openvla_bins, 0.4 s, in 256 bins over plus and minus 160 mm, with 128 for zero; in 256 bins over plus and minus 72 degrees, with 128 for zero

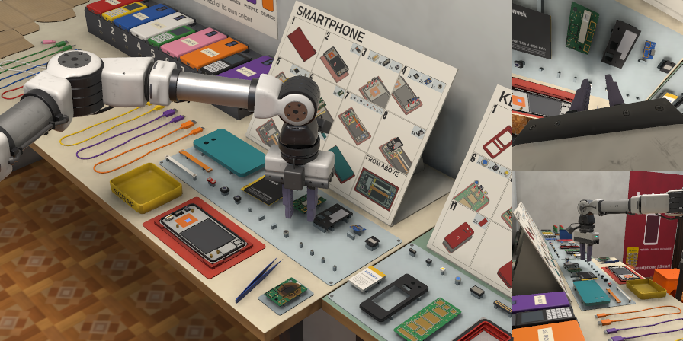R 78 73 1504, 4 83 56, 95 13 -27, 29. Camera 949, -5 -83 -56

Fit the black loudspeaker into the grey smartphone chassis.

192 140 105 130 160 149 67
